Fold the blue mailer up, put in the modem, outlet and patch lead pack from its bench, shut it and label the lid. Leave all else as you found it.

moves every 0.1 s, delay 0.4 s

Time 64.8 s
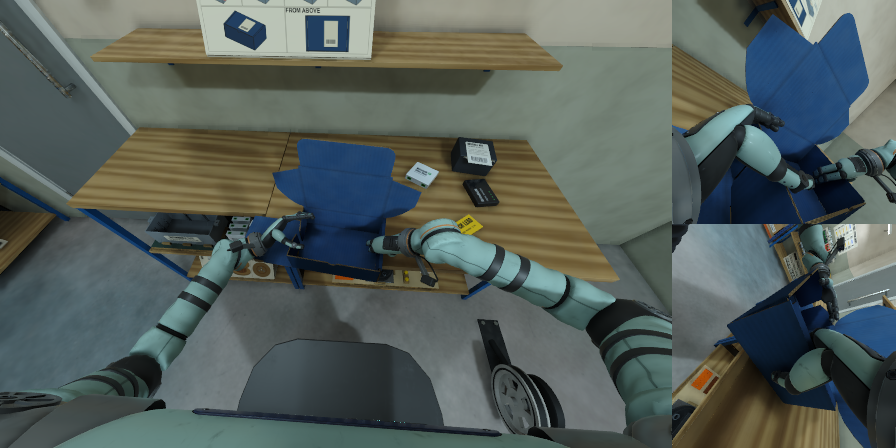C556 R530639321507594533402500522004t513533602i516549604m503550604e610594263 L480625329597497478478508403080t513504604i518413605m503411605e409619248 E503549

R500511500t501514495i501494498m500495498 Lm497500500
R500513500t502512495i500493497m500496499
R500512501t503511496i500494498m500497499 Lm497500500
Rt504510497i500495499
Rt503509497i500496499m500498500
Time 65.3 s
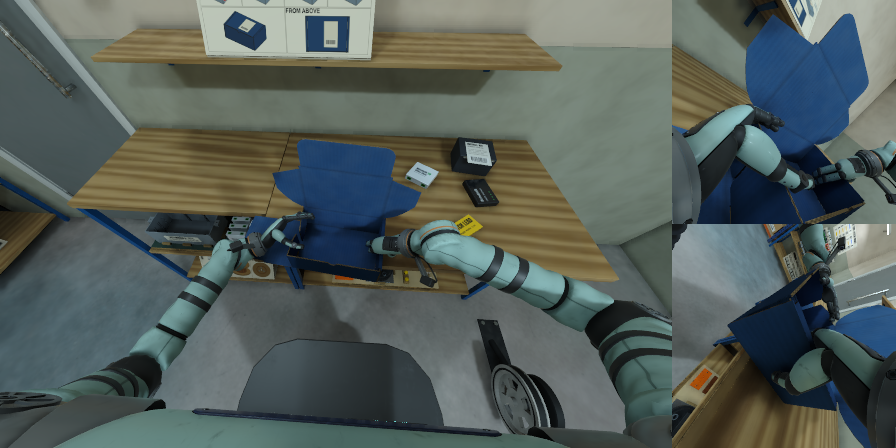C556 R530640322507594534402499522004t512533602i517549604m504550604e610595263 L480625329597497478478508403080t513504604i518413605m503411605e409619248 E503549

Lt499501499
Rt503509498i500497499
Rt503508498
Lt498502500
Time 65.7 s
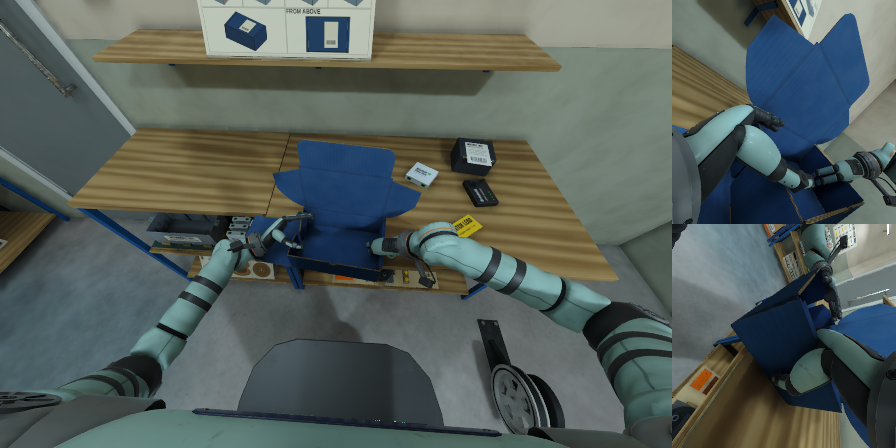C556 R530641322507594534403499522005t511531603i517548604m504549604e610596263 L480625329597497478478508403080t513504604i518413605m503410605e410619249 E503549

R501511501m500499499
R501513501
hold
R501512501i500498499m500499500
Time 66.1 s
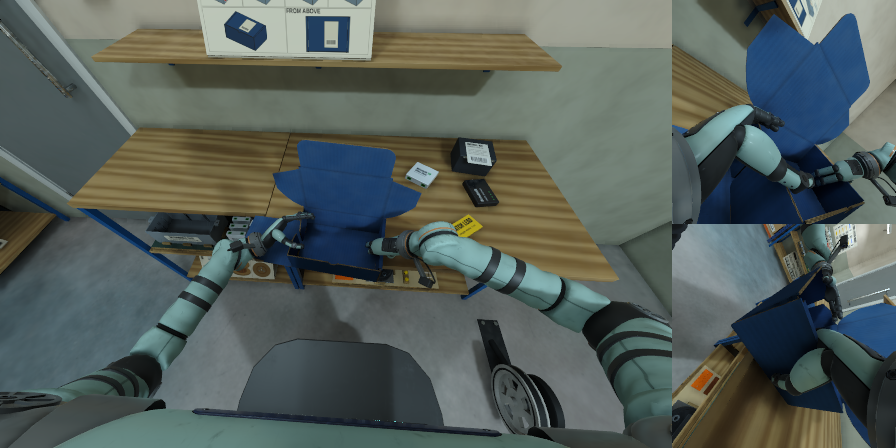C556 R530642321507594533403499522005t511531603i517548604m503549604e610596263 L480625329597497478478508403080t514504603i518413605m503411605e410619249 E503549

hold
R502513501t503508497 Lm498500500
hold
R502513501
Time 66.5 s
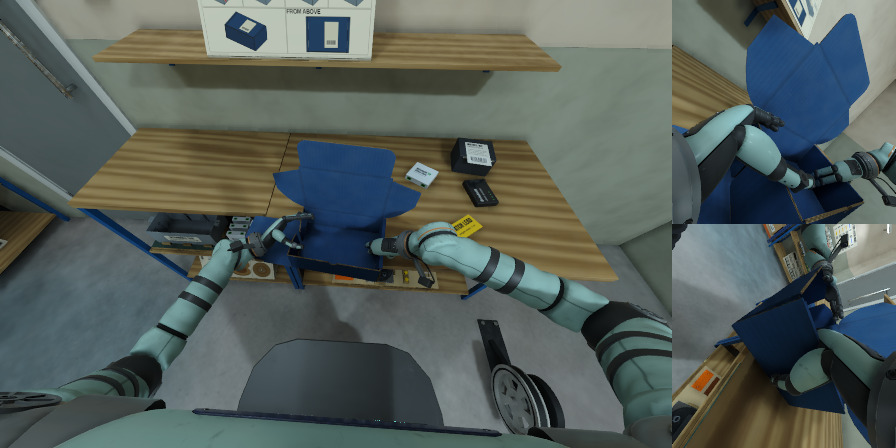C556 R529642322507594533403499522006t510530603i517548603m503549604e609596263 L480625329597497478478508403080t514504604i518413605m503410605e410619249 E503549

hold
R502513501
hold
Lm497500500
hold
hold
R502513501
hold
hold
hold
Lt497501500
hold
Lt497501499
hold
hold
Lt498502499
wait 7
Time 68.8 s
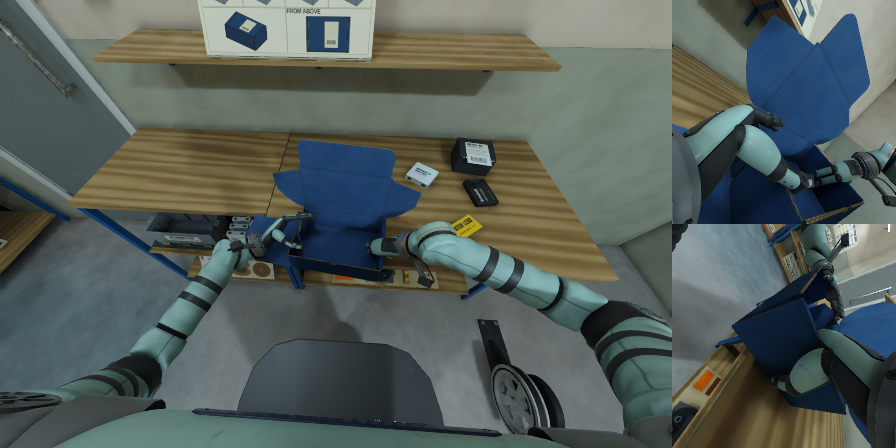C556 R529642322507594532403499523006t510530603i517548603m503549604e609596264 L480625329597497478478508403080t513504603i518413605m503410605e410619249 E503549

Lt498502499
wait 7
R502505501 L496488499501501503500t499498503i500501501m498502500
R502497501t504514495i500495498m500497499 L492475499504503507500i500505501m499505500
R501496501t504515495i500493498 L488477499508504510500t500497501m501505500
Rt503516494i500492497m500495498 L485487497510505512500i500504500m502505500
R500498497501499500500i500491497 L485491495511506513500m501505500
R501498498501497500500m501494497 L485492496511506513500t500495500i500504500m501503500
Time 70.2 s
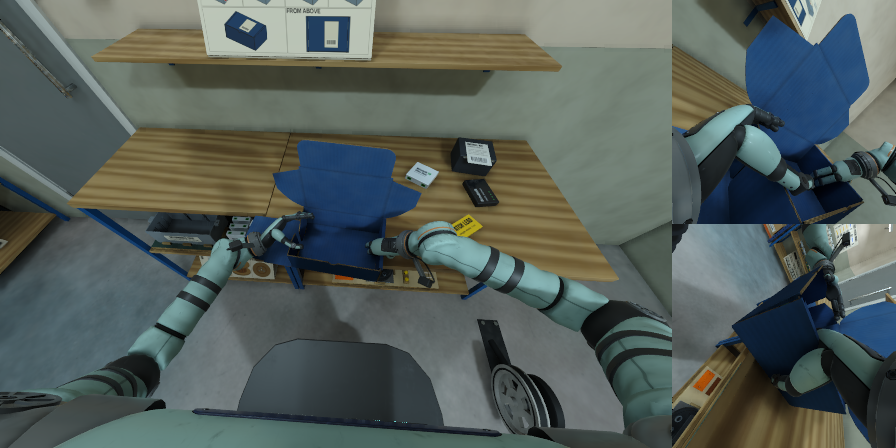C556 R530642321507594532403500523006t511530603i517549604m503549604e610595263 L478621328597501477477509403080t512505604i517414605m502411605e404616249 E503549

R501498499501496501500 L485493497510506513500t500501500i500501500
R500499499500496501500t503516494i499491497 L485493497510505514500m500501500
R500500499500496500500 L485494497511505514500i500499500
R501500499500497500500 L484495496511506513500
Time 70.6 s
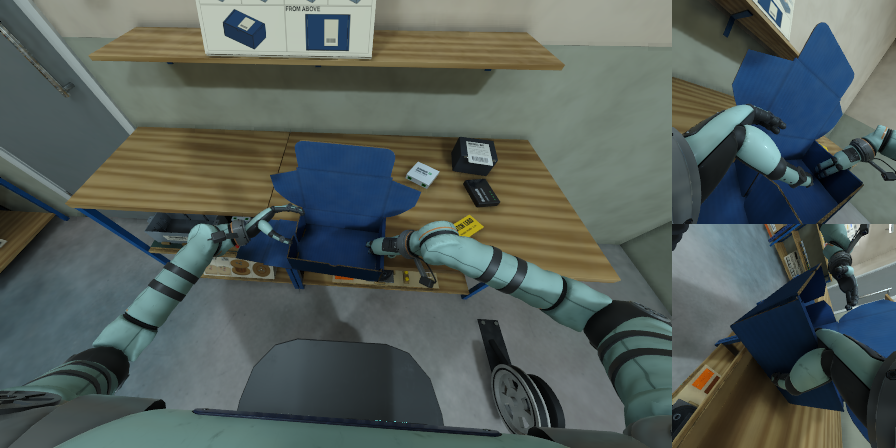C556 R530641321507594533402500521005t511532603i518548604m503550604e610594262 L472617327593523471467518407071t513501605i517419606m503418605e395610251 E503549

R501503499500498500500 L480500493513505512500
R500507499 L476505490514503511500
L472510488515503509500
L470514488516503507500
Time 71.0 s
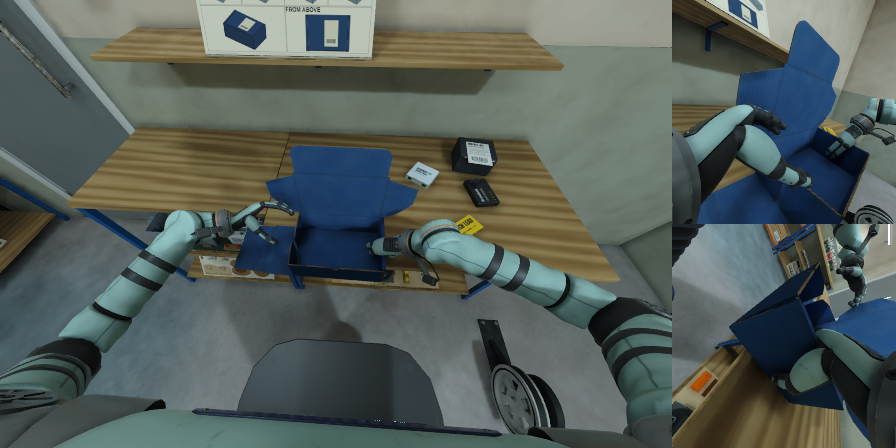C556 R530641321505594534401499515005t511532603i518548604m504549604e611593263 L465615326583546470455524414071t512502605i517420606m503419605e388603253 E503549

L470516488516502507500
L469516487516502507500
R501505499 L469516486517502507500
L469516486517502507500
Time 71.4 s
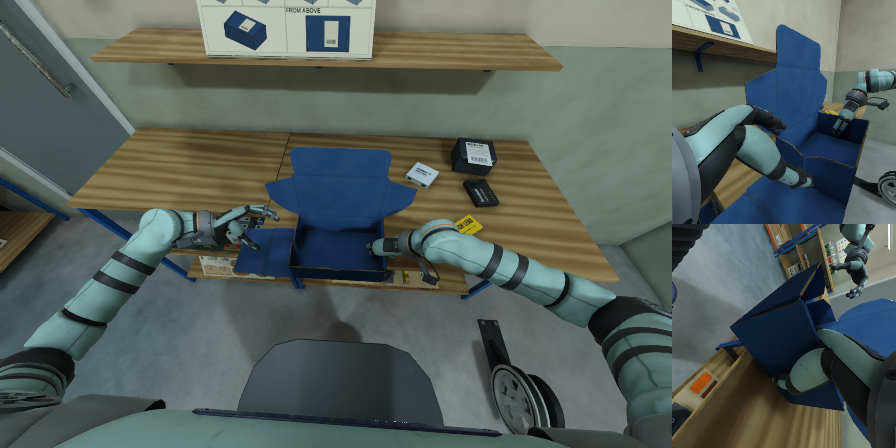C556 R530642321504594534401499514004t510531603i518548604m504549604e611593264 L453619323573564478447535423071t512503605i517420606m503419605e385602245 E503549

L469516486516502507500
L469516486516502507500
L469517486516502507500
L469517487516502507500
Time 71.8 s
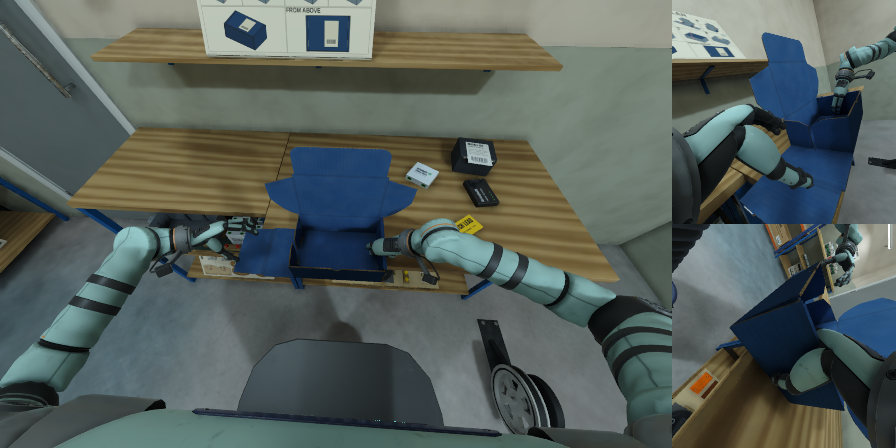C556 R530642321504594534401499514004t510531603i518548604m504549604e611593264 L439627318566575495440548436071t512503605i517420606m503419605e386604234 E503549

L469516487517501507500
L471516487516501507500
L483510492509501504500
Rt505517493i499491496m500495498 L495502498
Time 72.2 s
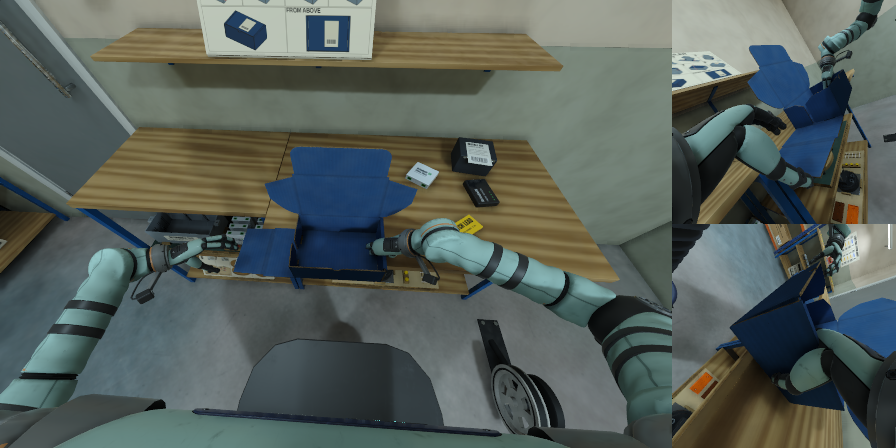C556 R530642321504594534401499514004t510531603i518548604m504549604e611593264 L424634312558580513434556451071t512503605i517420606m503419605e388606225 E503549

L500499500500500501500
hold
hold
L503515497501501498500
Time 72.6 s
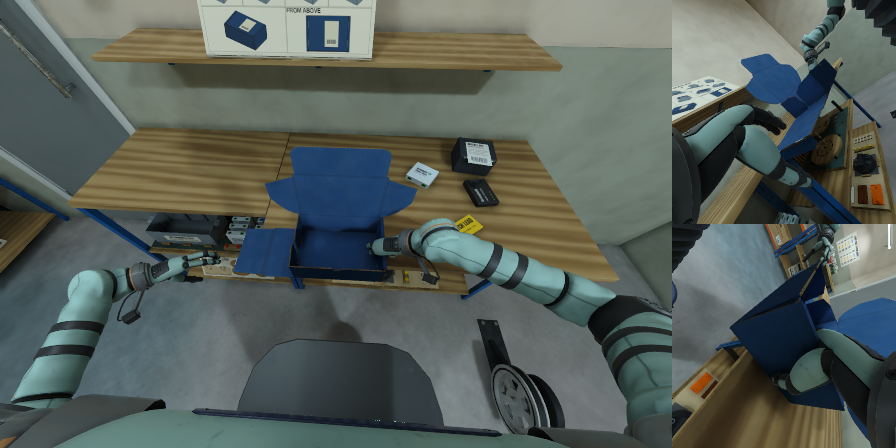C556 R530642321504594534401499514004t510531603i517548604m504549604e611593264 L414640309553580527429559462071t512503605i517420606m503419605e390607222 E503549

L506532494502501497500
L507538493502501497500
L508537493501501497500
L517528499501501498500
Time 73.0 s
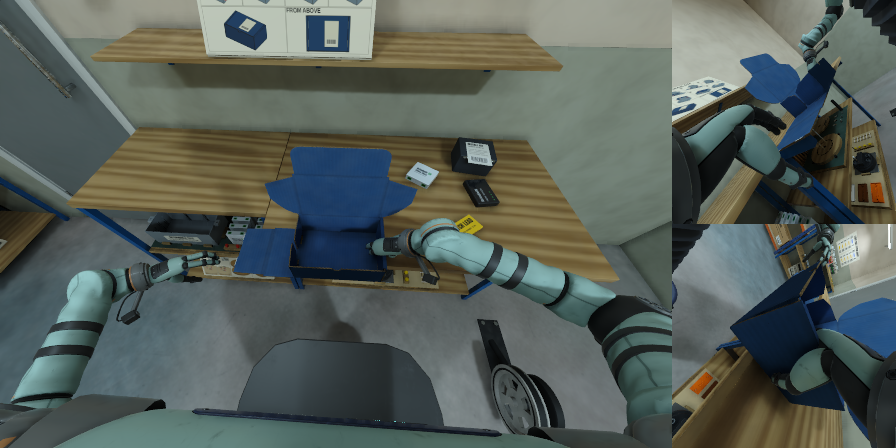C556 R530642321504594533401499514004t510531603i517548604m504549604e611593264 L414641309552581527429559463071t512503605i517420606m503419605e392608223 E503549

L524514503
L517490503500500500500
L507469501500501500500
L506460501500502500500
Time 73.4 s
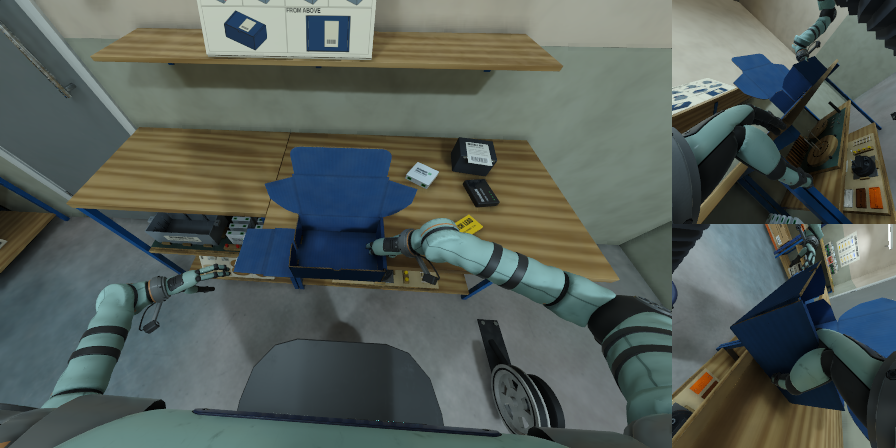C556 R530642321504594533401499514004t510531603i517547604m504549604e611593264 L418658306558577528432564465071t512503605i517420606m503419605e399614226 E503549

L510459503500504500500
L516458507500509500500
L523459511500512499500m500499500
L530461514500513499500
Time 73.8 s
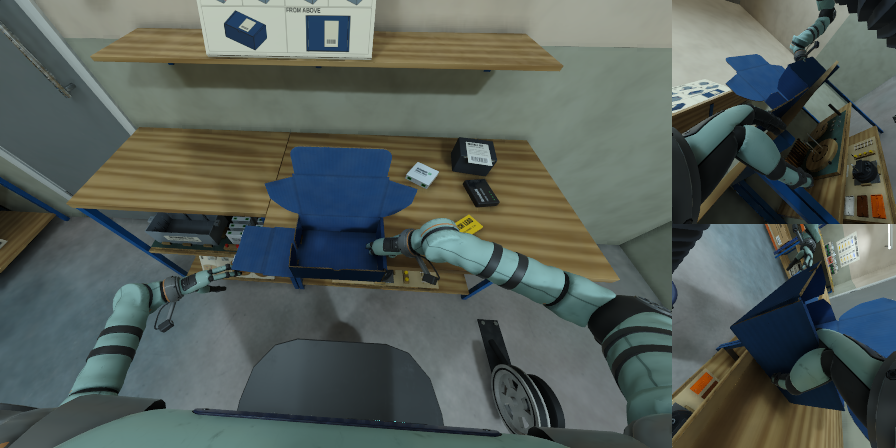C556 R530642321504594534401499514004t510531603i517548604m504549604e611593264 L424651308558577528431564467071t512503605i517420606m503420605e398613223 E503549

L537463515500514499500
L541467515500514498500
L544472515501514497500
L543478515501513495500
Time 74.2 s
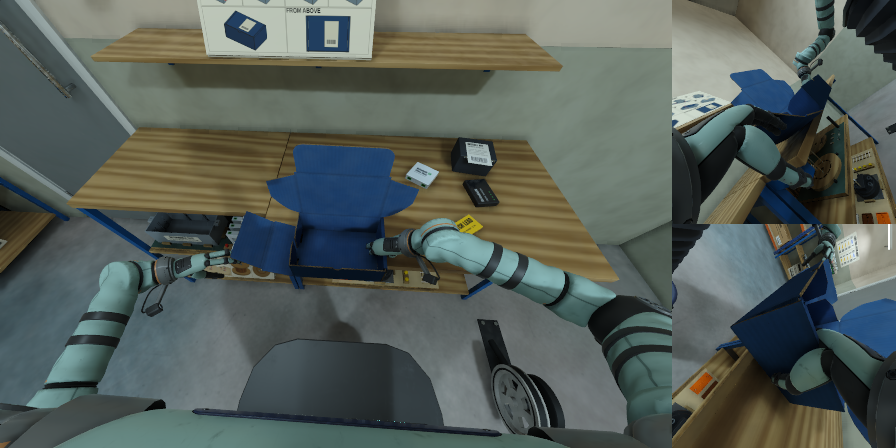C556 R530642321504594534401499514004t510531603i517548604m504549604e611593264 L432634311561577519427564476070t512503605i517420606m503420605e391609230 E503549

L541484513501511492500
L539492511501509492500i500498499
L536500510500507493500
L531507509500505496500i501498499
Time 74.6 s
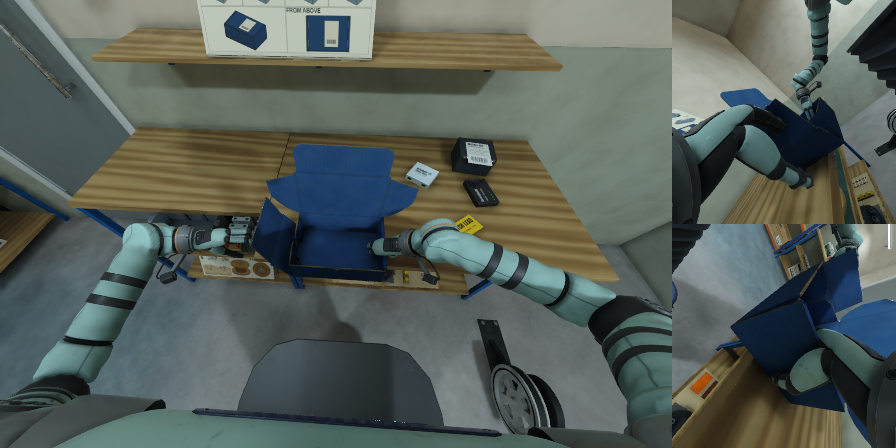C556 R530642321504594534401499514004t510531603i517548604m504549604e611593264 L453620318567574504426567494070t512503605i517421606m503419605e393609247 E503549

L527512507500504499500i501498500
L523512505501502502500i500499500
L519510504501500505500t500498500i500502500m500501500
L513508502501499511500t500496500i499505500m500502500
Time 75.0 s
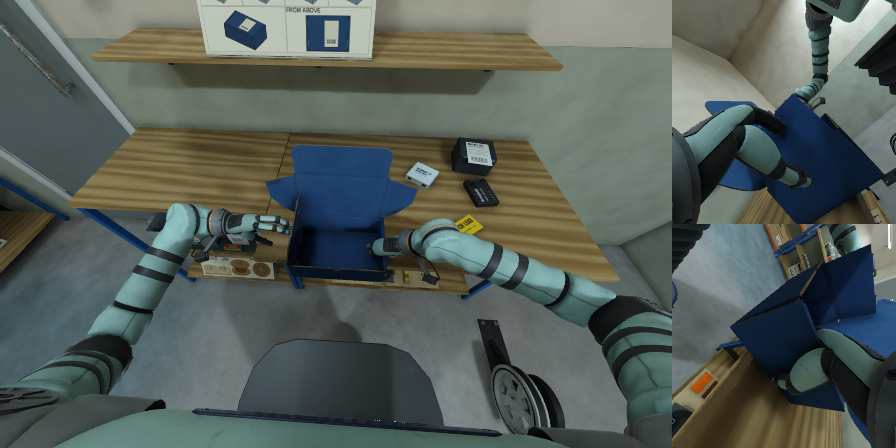C556 R530642321504594534401499514004t510531603i517547604m504549604e611593264 L468619322574567497433574502071t512503605i518420605m503419605e402612258 E503549

L508507500501500516500t501488501i499510501m500505500
Rm500496499 L505508500501500518500t500494501i500505501m500503500
L504509500501500518500
L504509499501500517500
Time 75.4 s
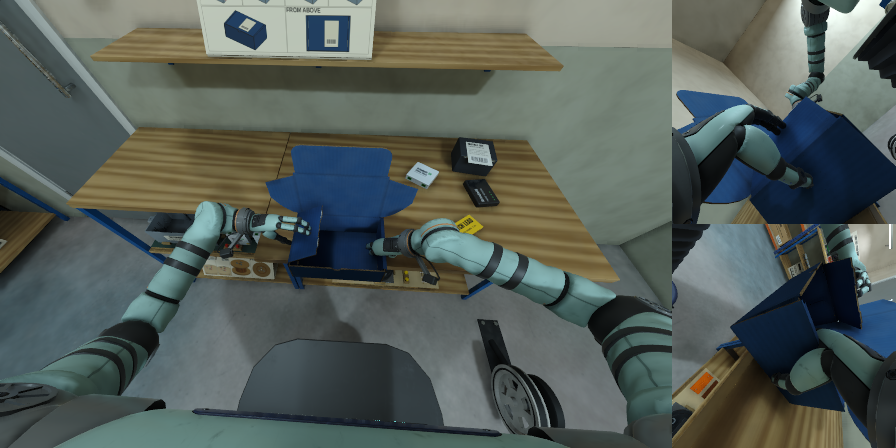C556 R530642321504594533401499514004t510531603i517547604m504549604e611593264 L477624324571570495430571505070t513502605i518420605m504420605e406613262 E503549

L503508499501500517500t500495500i500504500m500502500
L502509499501500517500i500503500
L501510500501500518500t500496500m500502500
L501511500503499518500t500496500i500503500m500503500
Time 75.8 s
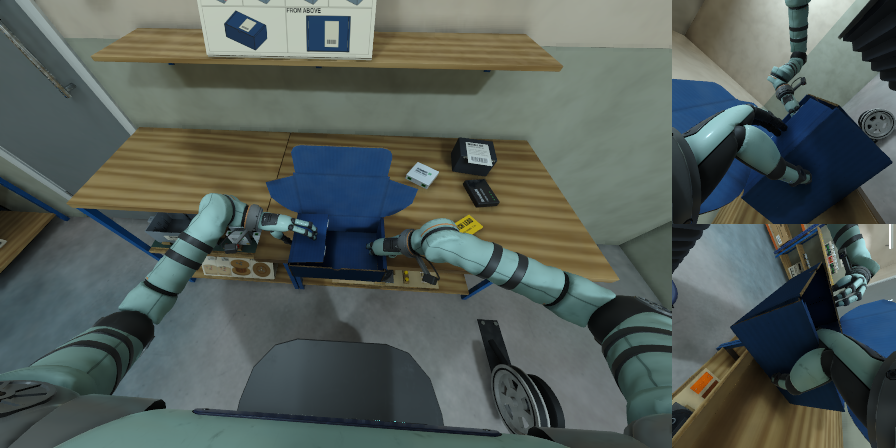C556 R530642321504594533401499514005t510531603i517547604m504549604e611593264 L478628324550587496414550506063t513498605i518424606m504422605e403609267 E503549

L501511500505499518500t500496500m500503500e503496508
L501509500507499517500i500504500m500503500e504498506
L500508501509499515500t500497500i500504500m500503500e502499504
L498506501511500509500t500497500i500504500m500503500
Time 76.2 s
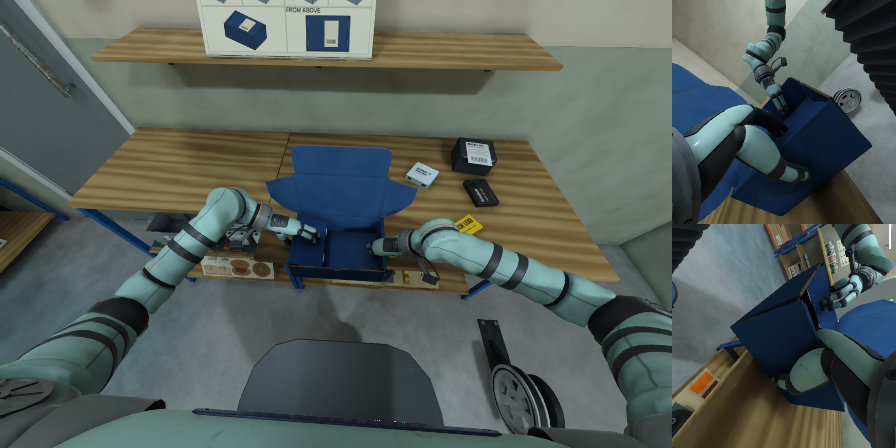C556 R530642321504594533401499514005t510531603i517547604m504549604e611593264 L478633324525597498403525507056t513494605i518427606m504424605e402605272 E503549

L497503502512500503500t500496499i500505500m500503500
L497501502512500500500t500496499m500503500
L497500501511500499500t500496499i499506499m500504500
L497500501510500499500t500496500i499507500m500505500
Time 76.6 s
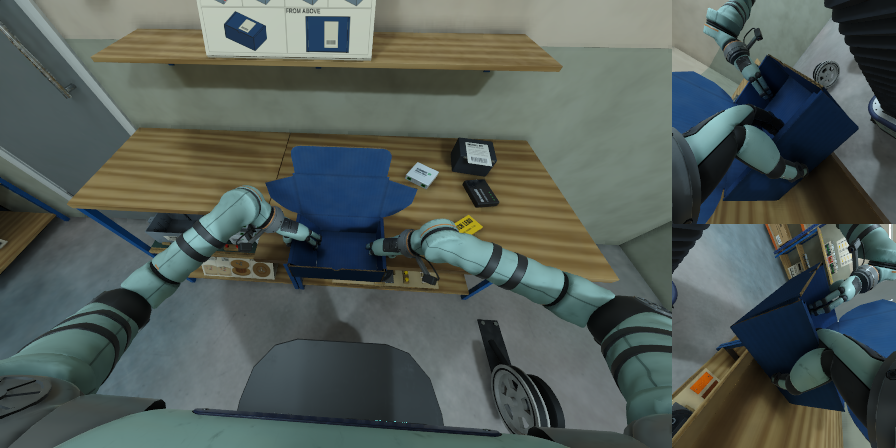C556 R530642321504594533401499514004t510531603i517547604m504549604e610593264 L477638325502599511400502507049t513490605i518429605m504428605e403605273 E503549

L497500501509500500500t500496500i499507500
L497499501506500500500t500496500i500507500m500504500
L496499501t500496499i500507499m500504499
L494499501t500496499i500507499m500504499
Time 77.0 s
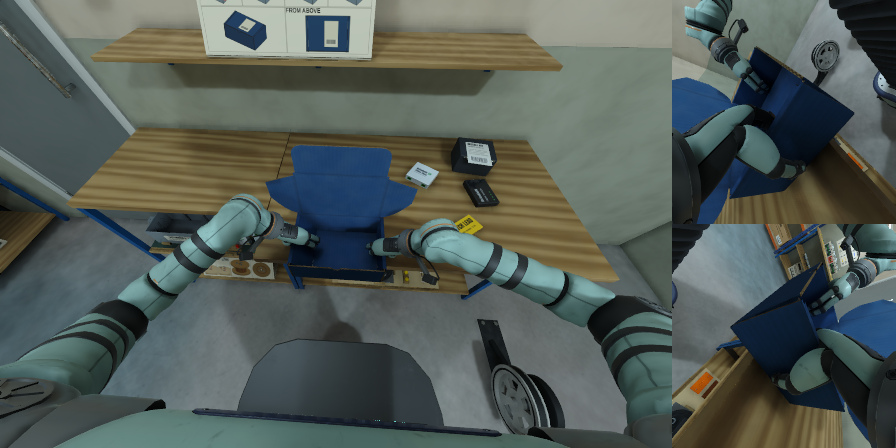C556 R530642321504594533401499514004t510531603i517547604m504549604e611593264 L476638326502596528400501507041t513486604i518432605m504432605e402608267 E503549

L494499500t500496500i500507499m500504500
L496499500t500496500i500507499
Lt500496500i500509499m500504500
Lt500494499i499510499m500505499
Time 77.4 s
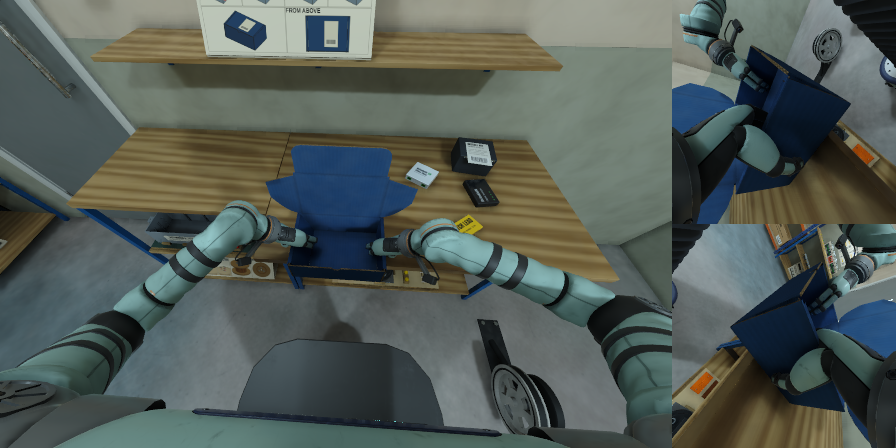C556 R530642321504594533401499514004t510531603i517547604m504549604e610593264 L474638327503594534400500507032t513481604i518436605m504437605e400608264 E503549

Lt501494498i499511498m500506498
Lt501494499i499512498m500506499
Lt500495499m500506499
Lt500494498i500513497
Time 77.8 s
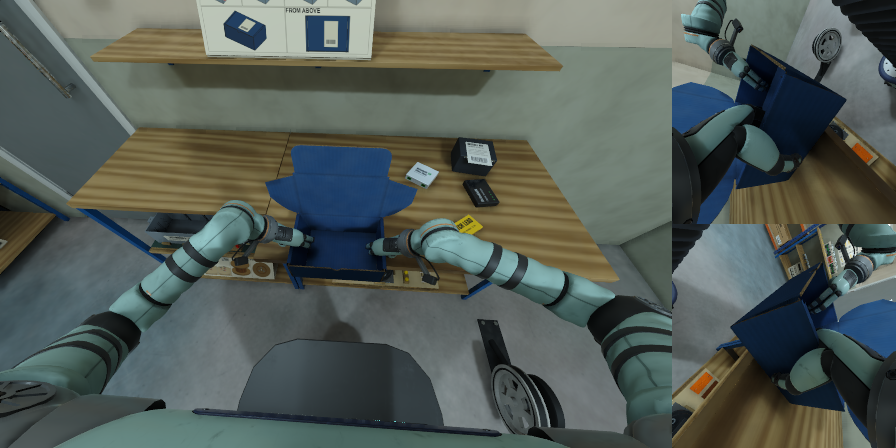C556 R530642321504594533401499514004t510531603i517548604m504549605e610593264 L473638327503594534400500507026t513476604i518437605m504438605e400608264 E503549

Lt500493498m500507498
Lt501492498i499514497
Lt501491497
Lt501490497i499515496m500507498
Lt501489496m500508498
Li499516496
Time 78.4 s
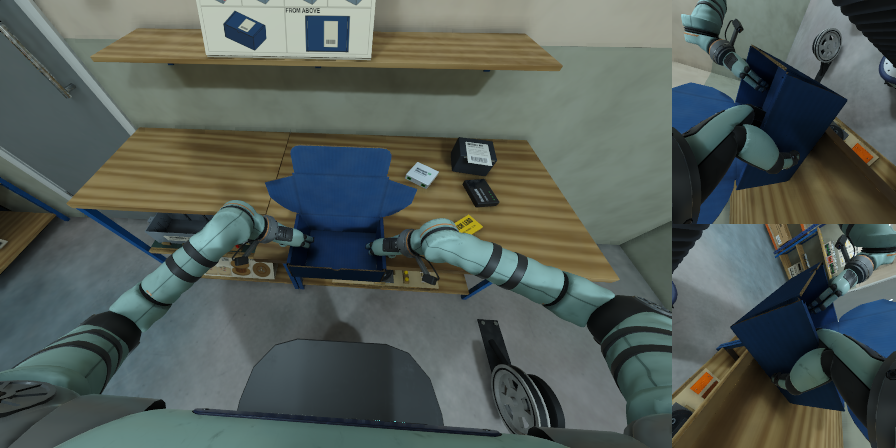C556 R530642321504594533401499514004t510531603i517548604m504549605e610593264 L473638327503594534400501507021t513473603i518439606m504440605e400608264 E503549

Lt501488495i499517495m500508497
Lt501487495
Lt501486495i500518495m500509497
Lt501485494
Lt502484493i499518494
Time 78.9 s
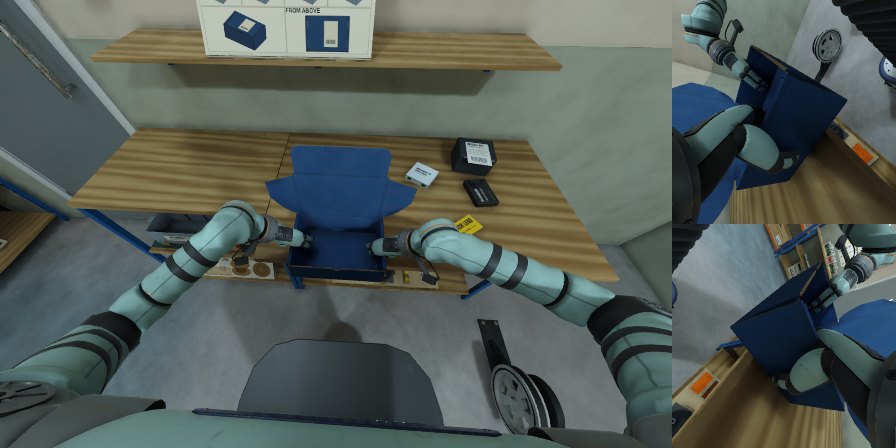C556 R530642321504594533401499514004t510531603i517548604m504549605e610593264 L473638327503594534400501507020t513473603i518439606m504440605e400608264 E503549

Lt502483493i499518494m500508497
Lt502480492i499520493m500511497
hold
Lt502479491i499519494m500509497
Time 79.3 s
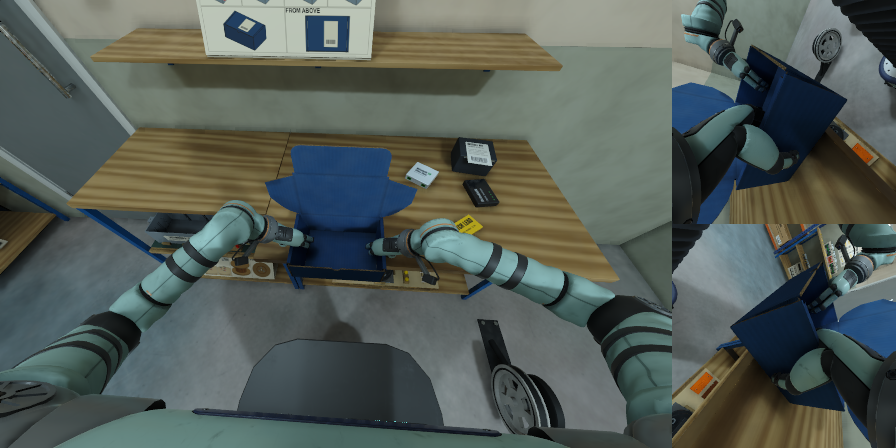C556 R530642321504594533401499514004t510531603i517548604m504549605e610593264 L473638327503594534400501507018t513472602i518441605m504442605e400608264 E503549

Lt502478490i499517494m500508498
Lt503478489i499514495m500507498
Lt503477489
Lt503476488i499516494m500508497
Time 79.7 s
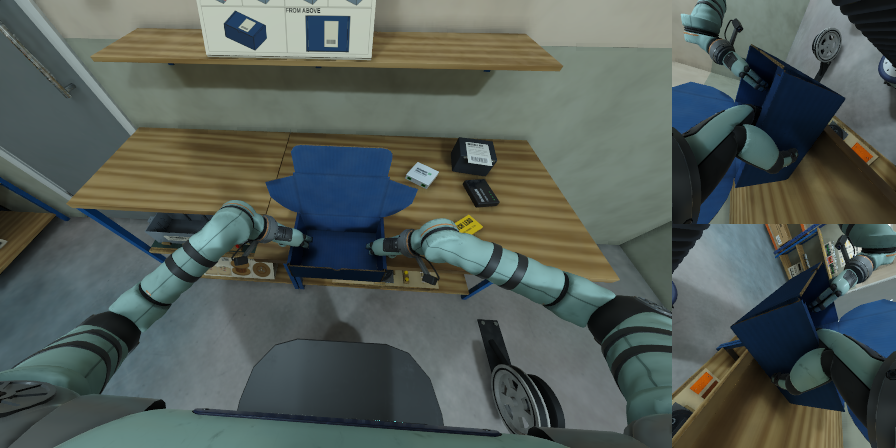C556 R530642321504594534401499514004t510531603i517548604m504549604e611593264 L472638327503594534400500507005t513468602i518451603m504449603e400608264 E503549

L501500499t503479490i499514494
L501504499t502483493i499511496m500506498
L502509499t501486495i499509497m500504499
L501511499t502489496i500507498
L501513500t502489496i499508497m501503499
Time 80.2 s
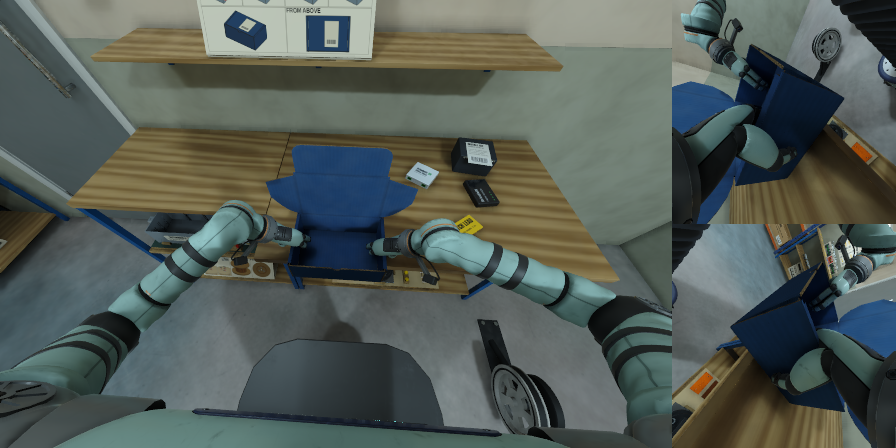C556 R530642321504594533401499514004t510531603i517548604m504549604e611593264 L473638327503594534400500507004t513468602i518452604m503451604e400608264 E503549

L501510500t503490497i499507497
Lt503491497i499506498m500502499
Lt503491497
Lt503491498i500505499m500501500
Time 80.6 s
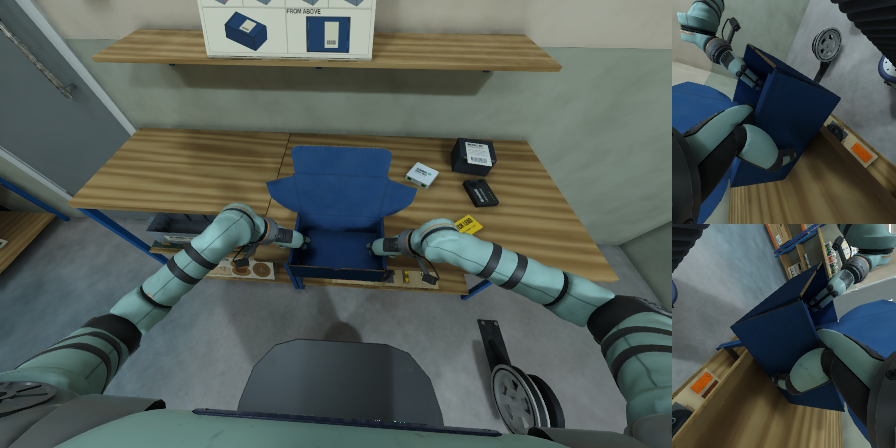C556 R530642322504594533401499514004t510531603i517548604m504549605e611593265 L473641327503594535400501507005t511469603i518452604m503451604e401609264 E503549

Lt503492498
L500508501e505506496
L500511501i500504498
hold
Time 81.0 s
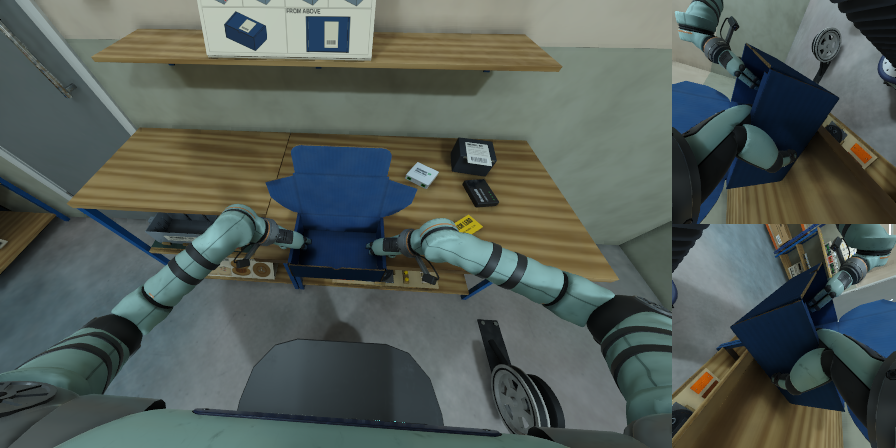C556 R530642322504594533401499514004t510531603i517548604m504549605e610593265 L473641327503594534400501507005t511470603i517453604m503452604e401609264 E503549

L500510500
hold
hold
L500510501
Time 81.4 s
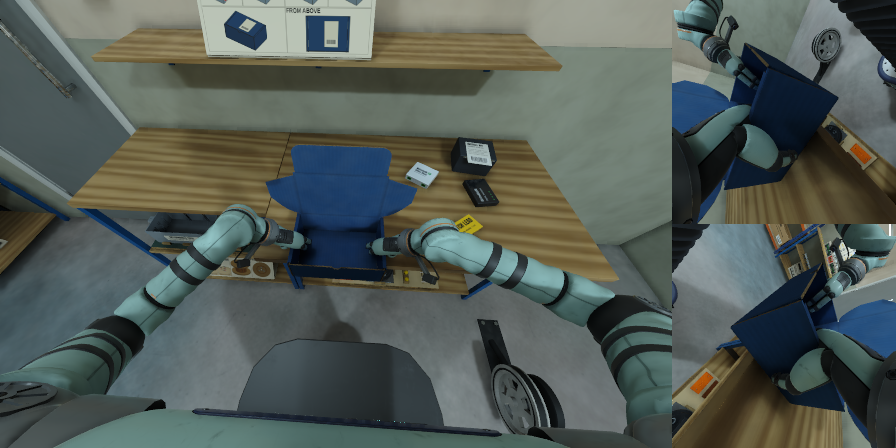C556 R530642322504594534401499514004t510531603i517548604m504549605e610593265 L473642327503594534400501507006t511470603i517453604m504452604e401610263 E503549

hold
hold
L500511501
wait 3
R504495514t505516494i501491497m499495498 L501497504500500500500t503489496i500505498m500502499
R508487528t505515494i501492497 L503485509t503488496i500506498
R512487540501499501500t504514495 L507485520501500499500t503487496i500508498m500503499
R514492541t503513495i499493497e493490516 L510491527501500499500t502488496i499509497
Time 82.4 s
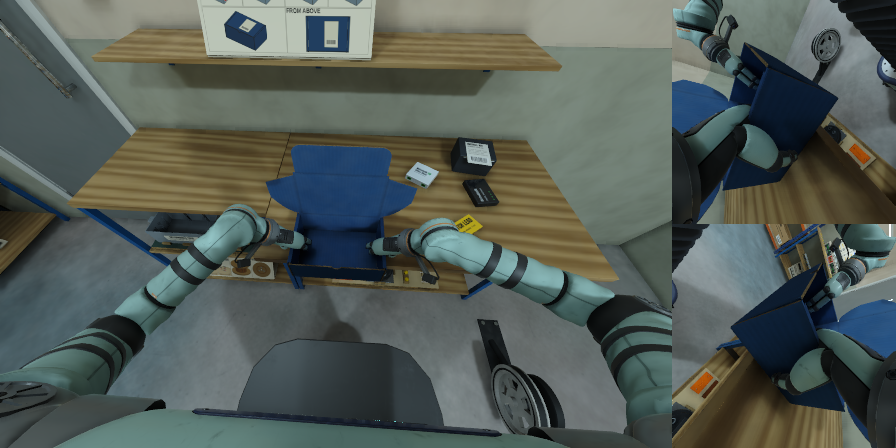C556 R530642322504594533401499514004t510531603i516548604m504549605e610593265 L473642327503594533400501507006t511471603i517453604m504452604e401610264 E503549

R511496526t504512496m501494498 L510495530t501488496i499510496m500504499
L509496528501500499500i499511496
L506497517
hold
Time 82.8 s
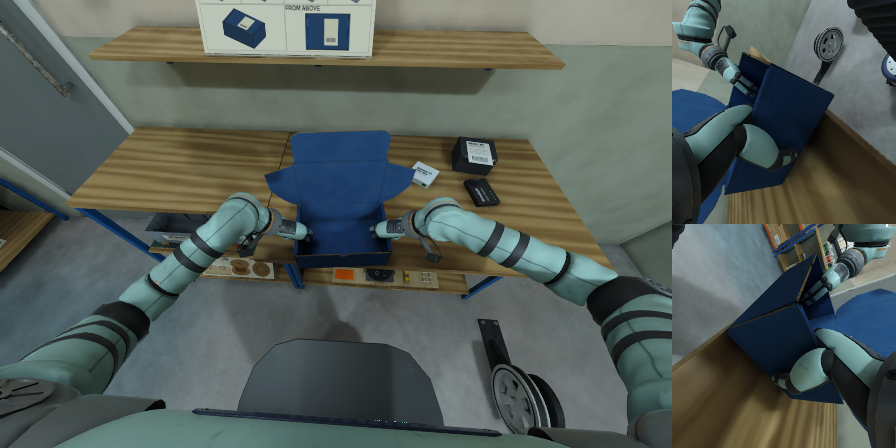C556 R534638335503594533401499513005t510532603i518548604m503551605e609588271 L476638334502595532400500506005t513469603i518451605m504452604e404607270 E503549

Lt502486495
hold
B500499501
B504493506
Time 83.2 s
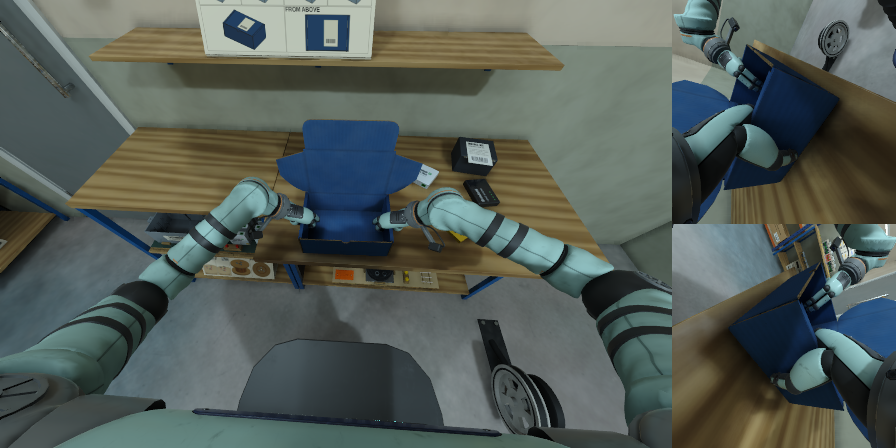C556 R535638338504594534401499513005t511531604i518548604m503549605e609587271 L479637342503594533400501506005t511470604i517453604m504453604e409606276 E503549

B511482517
B518470528
B524460537
B529454543
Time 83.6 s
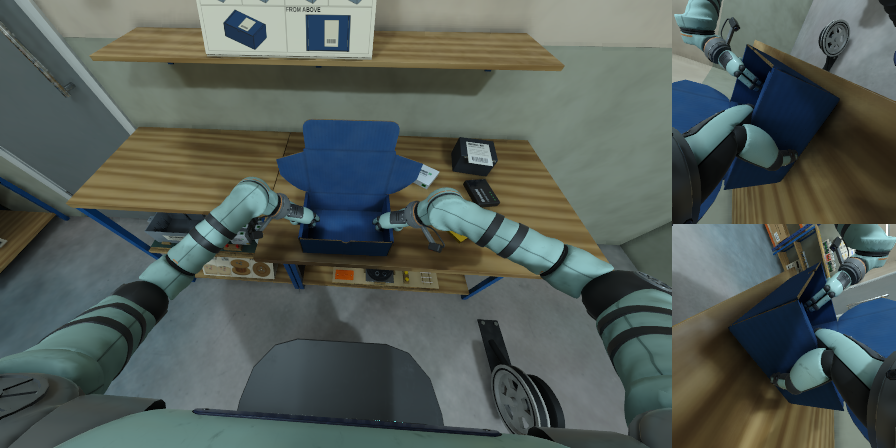C556 R536637339504594534401499513005t511531604i518548604m503549605e610588271 L479637343503594533400502506005t511470604i517453604m504453604e410606278 E503549

Rt502514495i500494498 B531452545
B529453544
B526458539
B521466532
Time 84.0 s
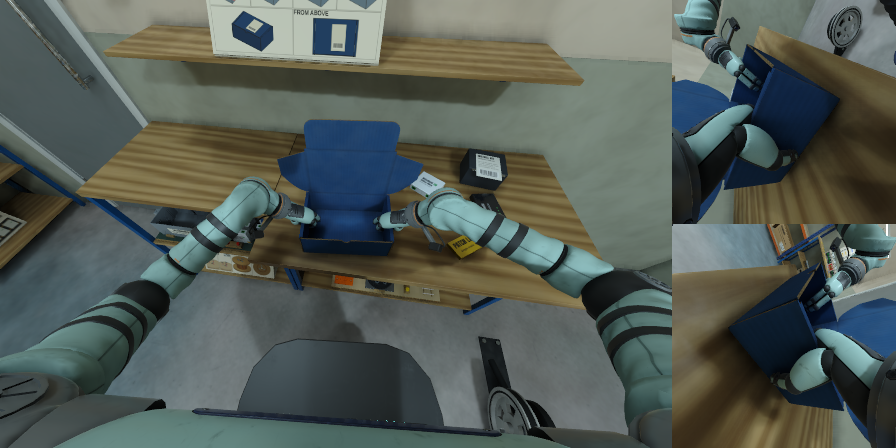C556 R536638339504594534401499514005t511531604i518548604m503549605e609588272 L479638343503594533400501506005t511470604i517453604m504453604e409606277 E503549

B514477521
L497498498t501486495 B506490510
hold
hold
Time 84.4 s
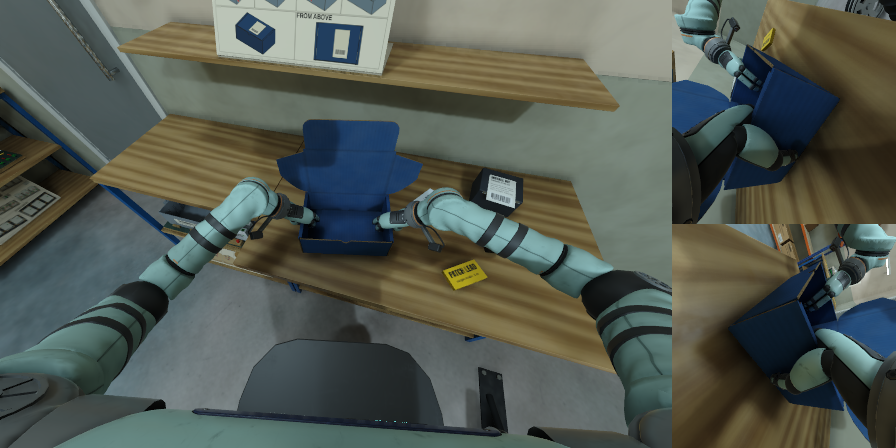C556 R535638338503594534401499514005t511531604i518547604m503549605e607587271 L478637342503594533400501506005t511470604i517454604m504453604e407606276 E503549

hold
hold
R502500501
hold
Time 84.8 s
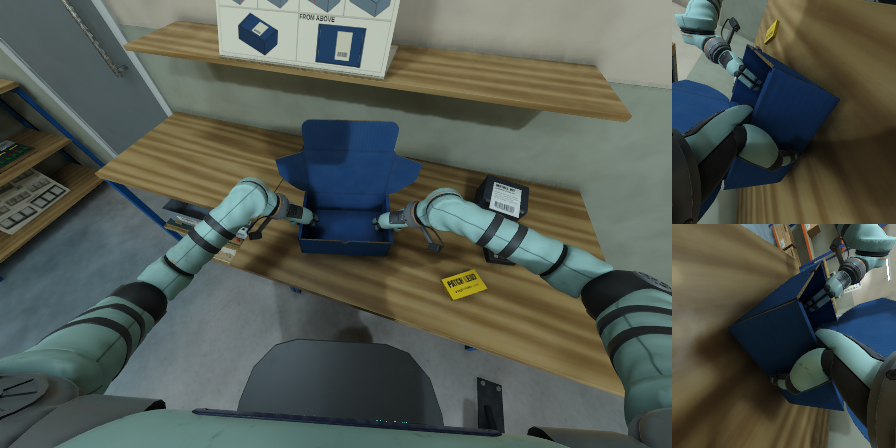C556 R535638338504594534401499513005t511531604i518547604m503549605e609588272 L478637342503594533400501506005t511470604i517454604m504453604e409606276 E503549

hold
hold
R499502499 L499502499
R500506499 L500506499
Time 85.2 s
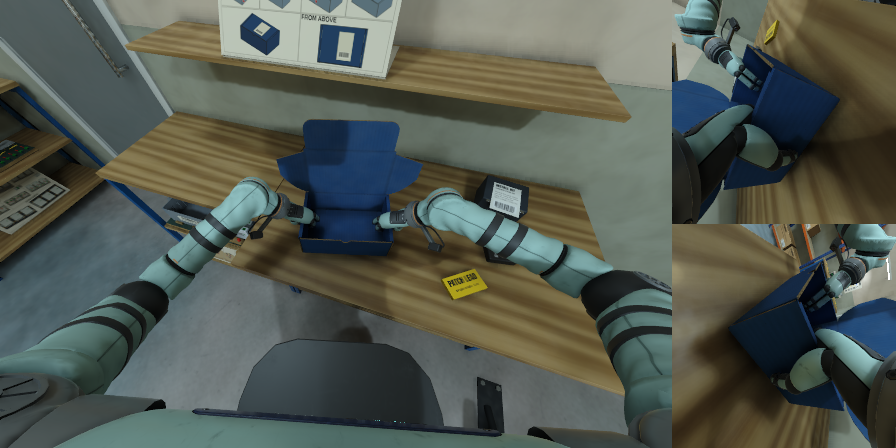C556 R535638338503594534401499513005t511531604i518547604m503549605e608588271 L478638343503594533400501506005t511470604i517454604m504453604e408606276 E503549

R500508499 L501508499
R500507499t502510496i500496498m500497498 L501507499t500489496i500507497m500502499
R500503499t501504499i500499500m500499500 L500504499t500496499i500502499m500501500
Rt500499500i500501500m500501500 Lt500501500i500499500m500499500
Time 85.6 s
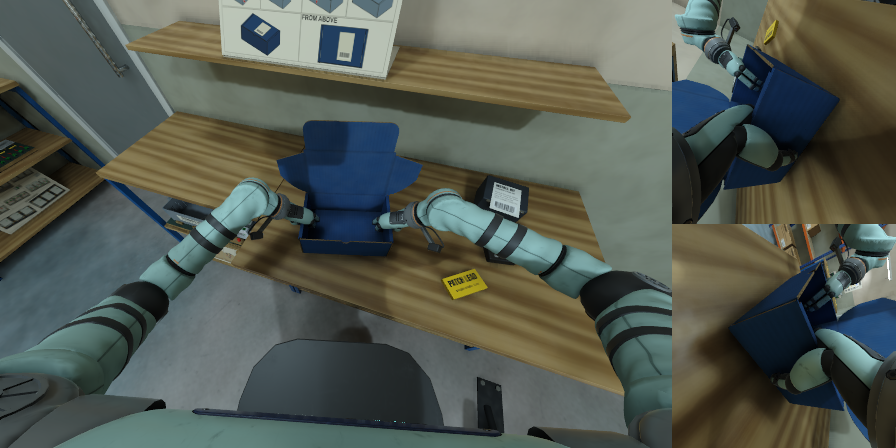C556 R535639338504594534401499513005t511531604i518548604m503549605e608588271 L478639343503594533400501506005t511470604i517453604m504453604e409606276 E503549

Rt500499500i500502500m500501500 Lt500501500i500499500m500498500
R500500499t500499500i500502500m500502500 Lt500502500i500498500m500498500
Rt500498500i500503500m500503500 Lt500502500i500498500m500497500
Rt501494500i500506500m500506500 Lt501506500i500494500m500494500
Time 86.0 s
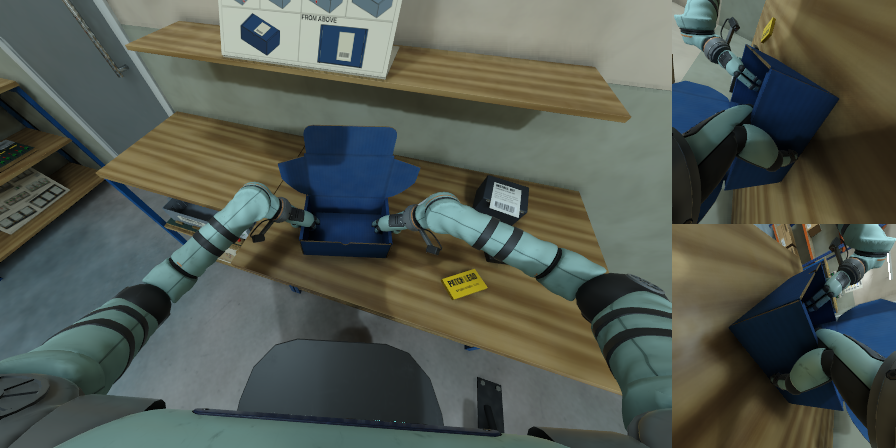C556 R535641338503594534401499514007t511530604i518548604m503550605e608589271 L479641343503594533400501506007t511471604i517453605m504452605e410607276 E503549

Rt502490500i500508501m500508500 Lt501508500i500491500m500491500
Rt502492500 Lt502506500i500491500
Ri499504501 Li500494501m500495501
Ri499502500
Rm500501500
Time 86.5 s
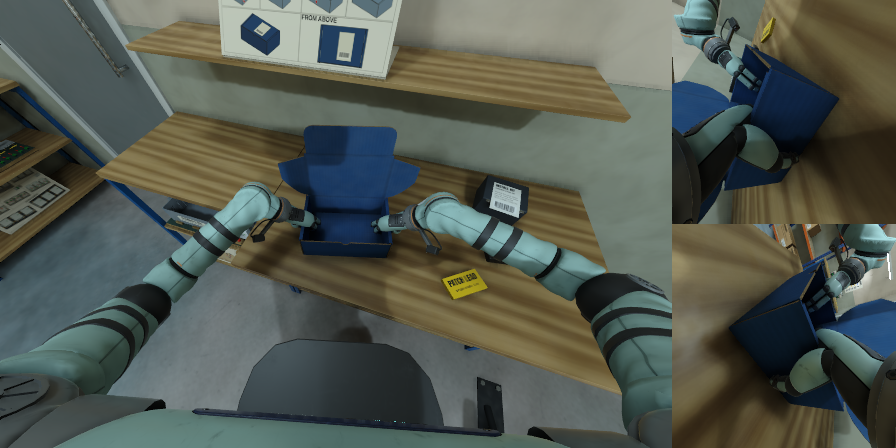C556 R535642338503594534401499513016t511525604i518553604m503554605e607589271 L479641343503594533400501506016t511476604i517448605m503447604e410607276 E503549

Ri500501500
Li501500500
hold
hold
R501481500 L500480500
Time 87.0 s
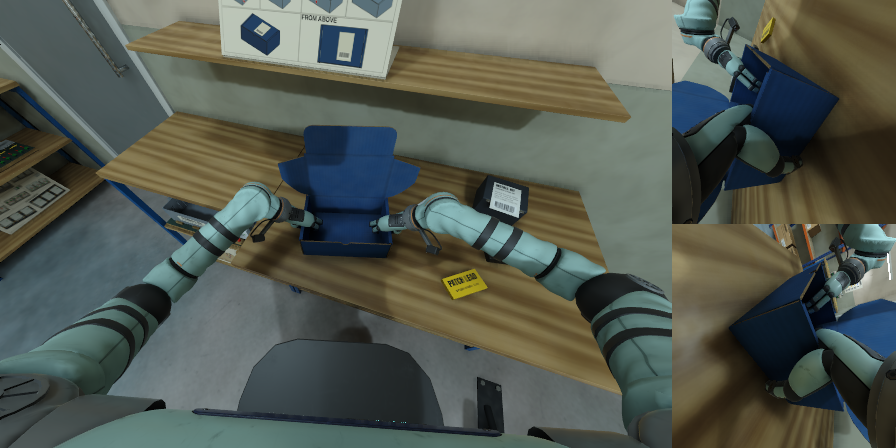C556 R535642338503594534401499513028t512519604i518559605m503560605e607589271 L479641343503594533400501506028t513481604i518440606m503441605e410607276 E503549

R501462501 L500461501
R501456502 L500455501
R503457502 L498456500499499499500
R514462499496502503500 L486463499496497497500e488484508
R525470496492503506500 L474472499492494495500
R533478494490503507500 L467480498490493494500
